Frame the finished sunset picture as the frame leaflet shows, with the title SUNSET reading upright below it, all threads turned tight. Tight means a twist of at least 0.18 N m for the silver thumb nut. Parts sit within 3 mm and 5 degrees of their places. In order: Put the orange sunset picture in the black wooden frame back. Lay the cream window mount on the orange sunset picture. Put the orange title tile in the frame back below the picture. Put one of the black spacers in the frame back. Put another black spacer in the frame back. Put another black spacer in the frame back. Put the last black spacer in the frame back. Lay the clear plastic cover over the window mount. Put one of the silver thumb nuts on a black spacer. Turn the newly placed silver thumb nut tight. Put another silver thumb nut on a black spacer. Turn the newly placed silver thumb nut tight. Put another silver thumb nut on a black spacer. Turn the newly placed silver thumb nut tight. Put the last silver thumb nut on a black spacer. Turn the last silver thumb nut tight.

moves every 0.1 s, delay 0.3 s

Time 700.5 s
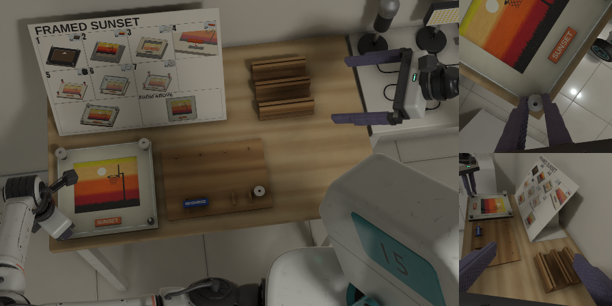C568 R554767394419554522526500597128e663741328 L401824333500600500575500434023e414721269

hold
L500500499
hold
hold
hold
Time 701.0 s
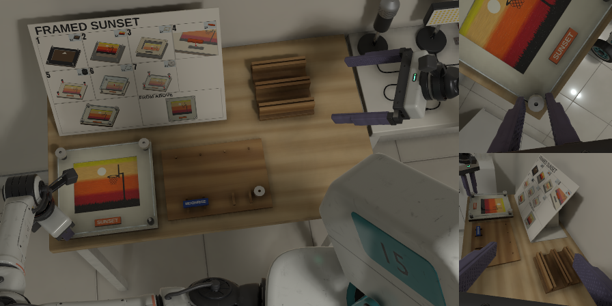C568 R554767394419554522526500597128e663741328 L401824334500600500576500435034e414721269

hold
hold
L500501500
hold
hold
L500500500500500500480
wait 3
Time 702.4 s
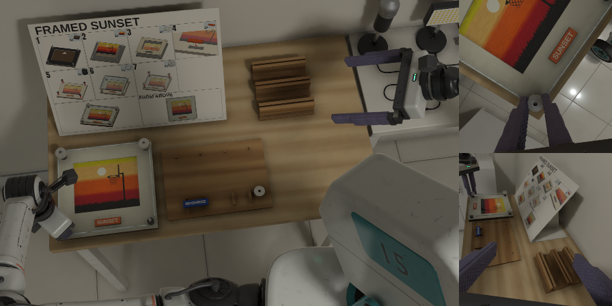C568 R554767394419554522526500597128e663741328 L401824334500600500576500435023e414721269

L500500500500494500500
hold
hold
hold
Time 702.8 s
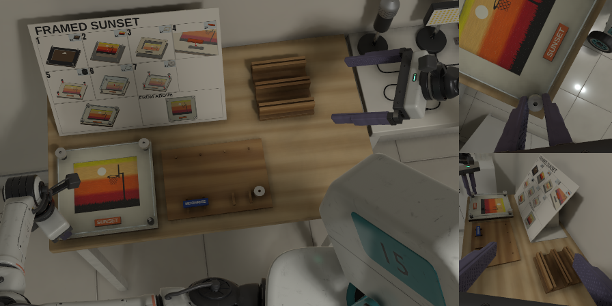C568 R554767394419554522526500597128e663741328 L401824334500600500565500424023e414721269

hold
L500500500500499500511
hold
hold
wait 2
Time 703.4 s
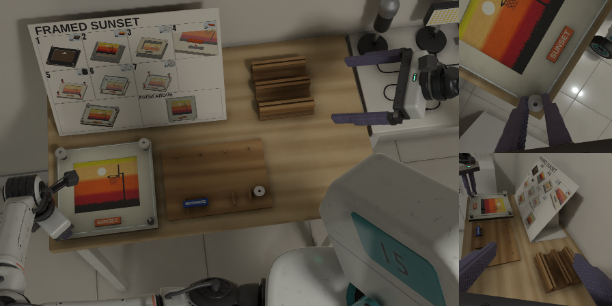C568 R554767394419554522526500596128e663741328 L401824334500600500573500431023e414721269

hold
L500495500
L502490501
L507486503498498501500
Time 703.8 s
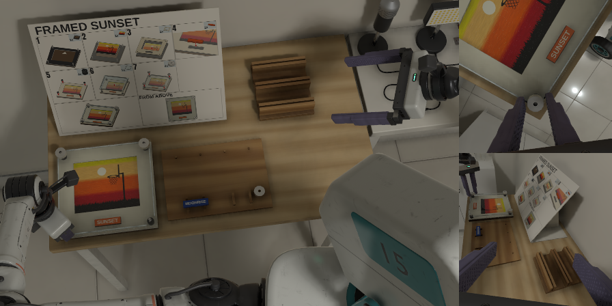C568 R554767394419554522526500597128e663741328 L401824334500600500573500432034e414721269

L515485505496497501503
L526487509494496501500
L535490512491494502505
L543495514489493502500
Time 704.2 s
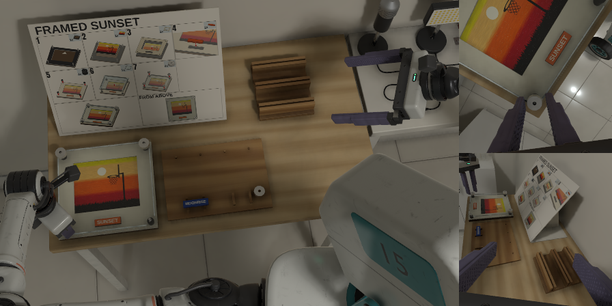C568 R554767394419554522526500596128e663741328 L404819335499600497575499433034e414720269

L548500515489493502500
L551501514490494502500
L553501512491496502500
L554500509492497501500
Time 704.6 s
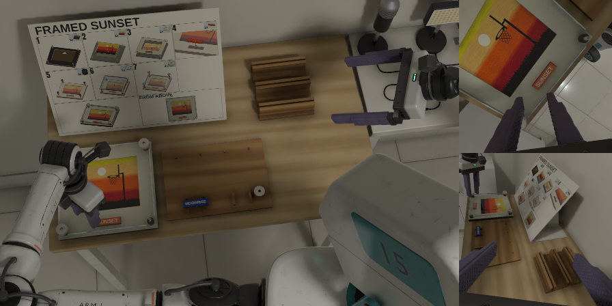C568 R554767394419554522526500596128e663741328 L422816340497598482581492442039e413730281

L554500508494499500500
L554500507495501499500e513522534
L554500506496503499500
L555499505497505498500
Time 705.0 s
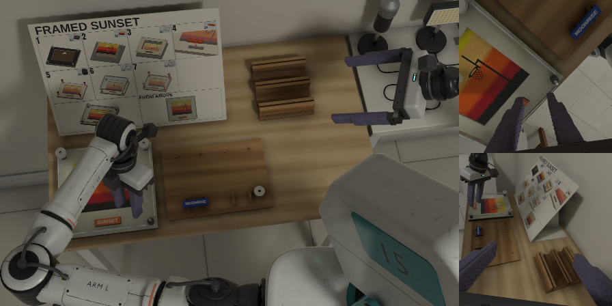C568 R554767394419555522526500596128e663741328 L445816345496596471584487446039e417744296

L555500504498506497500
L554500505500508497500e520511532
L555500506502511496500e520501533
L555500508505514495500e521500531
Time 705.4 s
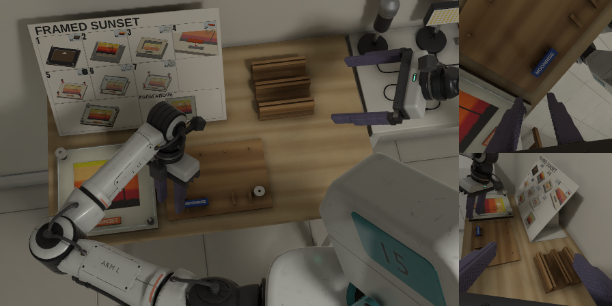C568 R554767394419554522526500596128e663740328 L469816347496594467579483442039e425753311

L553500509507518495500e524505529
L551501513510523494500e525508525
L547502518512526493500e523507521
L540503519513527493500
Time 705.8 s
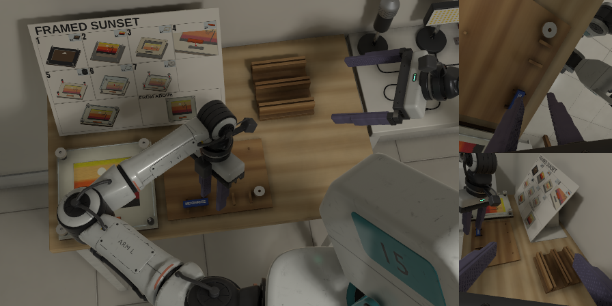C568 R554767394419554522526500596128e663741328 L493816350495596474564483425039e435755325

L531503518513525494500
L521502513510518495500
L513501509507511497500
L506500504503505498500
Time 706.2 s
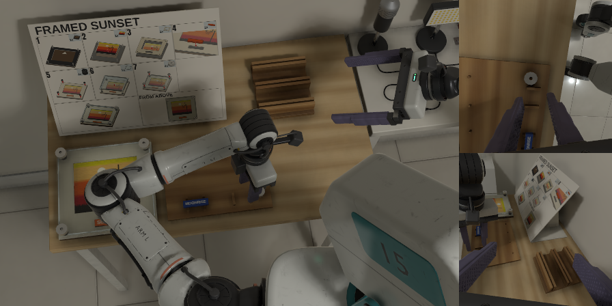C568 R554767394419554522526500596128e663741328 L510817358497600494529495404039e443757333

L501500502501502499500
hold
hold
L500504499
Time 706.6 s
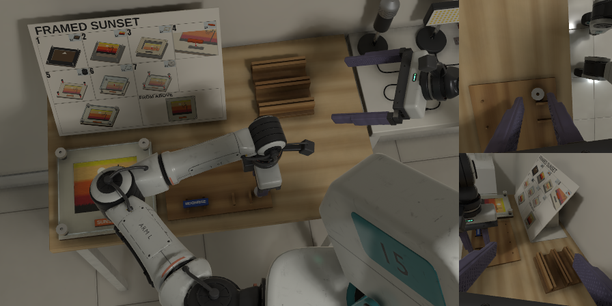C568 R554767394419554522526500597128e663741328 L514817360500600500518500402039e444757333

L501509498500500500496
L500515498
L500520498
L500521498
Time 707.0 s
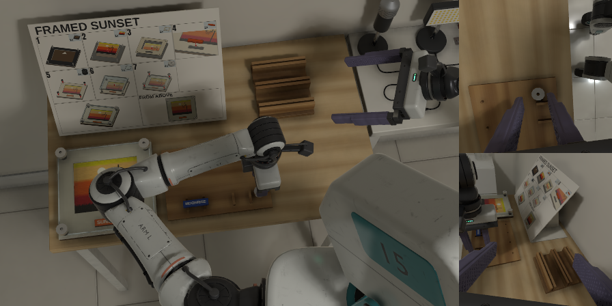C568 R554767394419554522526500597128e663741328 L514819360500600500518500402039e444758333

L501519498
L501514498
L500508500
hold
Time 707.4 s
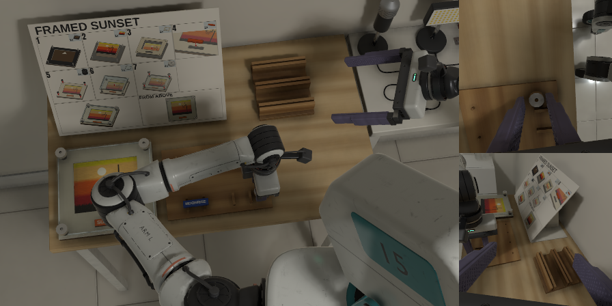C568 R554767394419554522526500596128e663741328 L514828359500600500518500402035e444762331

hold
L500500500500500500484
hold
hold
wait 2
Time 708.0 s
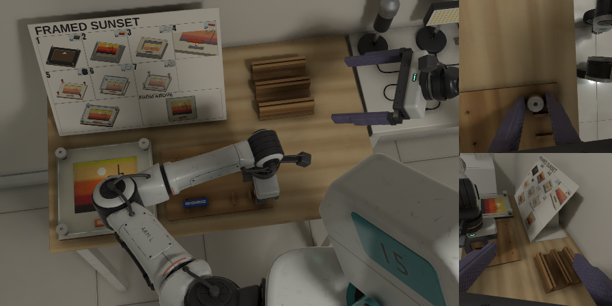C568 R554767394419554522526500596128e663741328 L514830359500600500518500402035e444762331

hold
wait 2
L500495500
L499489500
L494484498501497502500
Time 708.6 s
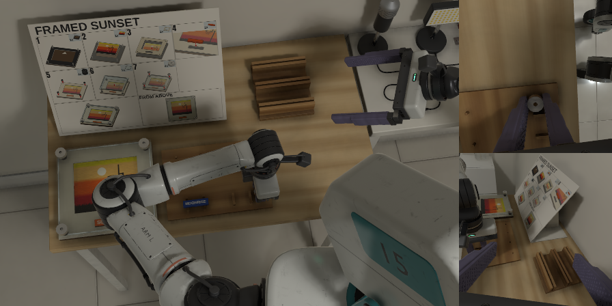C568 R554767394419554522526500597128e663741328 L514830359500600500518500402025e444762331

L487481496501492503500
L476482493501486506500
L465487490502479508500
L454495487504472510500
